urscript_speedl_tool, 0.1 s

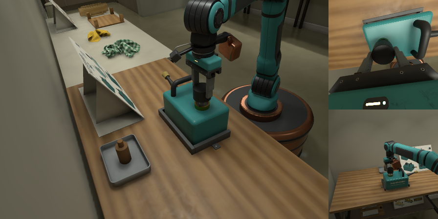R 87 395 595, 0 100 0, -50 0 86, 58. Camera 583, -5 62 79, 100 9 0

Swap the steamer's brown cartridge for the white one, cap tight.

speedl(in_tool([0.001, 0.007, 0.074, 0.00, 0.00, 0.00]), a=5)
rq_move(144)
